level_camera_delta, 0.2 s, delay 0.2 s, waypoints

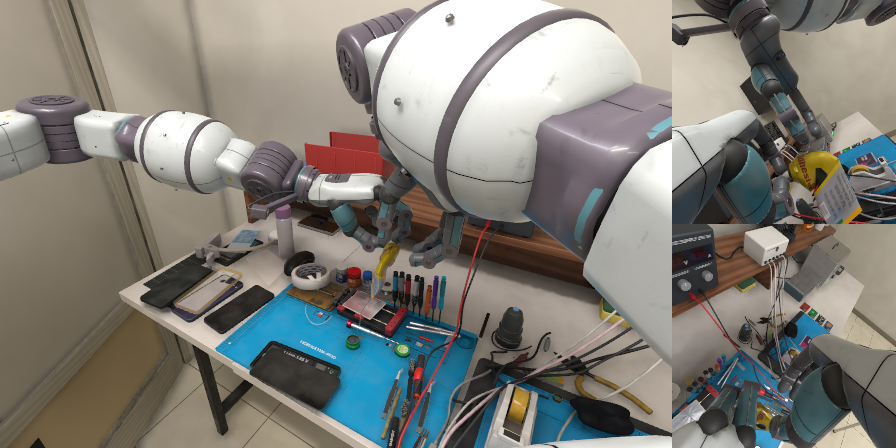R 93 269 453, -30 94 18, 87 35 -35, 34, tips 22 31 154, 30 85 154, 6 86 155. L 92 312 518, 60 78 -16, -75 62 22, 0, tips 24 -45 133, 27 -68 135, 9 -55 79. Camera 560, -1 47 88, 100 2 0

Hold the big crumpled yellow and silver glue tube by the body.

R489538506500501500499t500500500i500500500m500500500 L500500500500500500501t502491495i502509495m500500500
